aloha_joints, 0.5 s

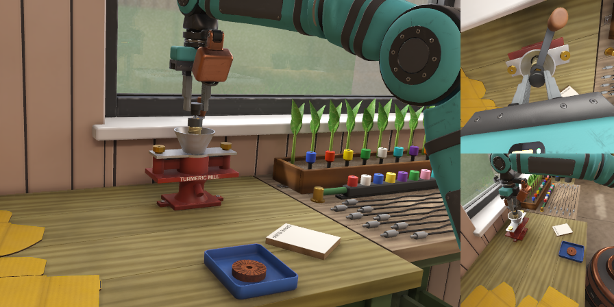R joints -17 24 62 0 94 -168, 852 248 220, 0 0 -100, 9 -100 0, 28. Camera -184 552 372, 91 -34 -23, -34 -94 7
[-0.303, 0.415, 1.087, 0.003, 1.635, -2.929, 0.26]

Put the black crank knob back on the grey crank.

[-0.305, 0.415, 1.097, -0.002, 1.625, -2.001, 0.00]
